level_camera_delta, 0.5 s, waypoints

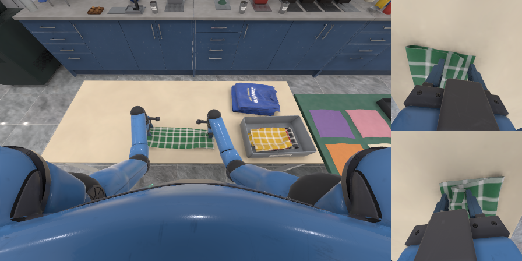R 103 833 418, 0 100 0, -1 0 -100, 45. L -329 833 441, 0 100 1, 0 -1 100, 59. Base. Head 0 62. Camera 863, 0 88 47, 100 0 0

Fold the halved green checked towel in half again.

R500496499515500500526 L500496496515500500511 B500500500
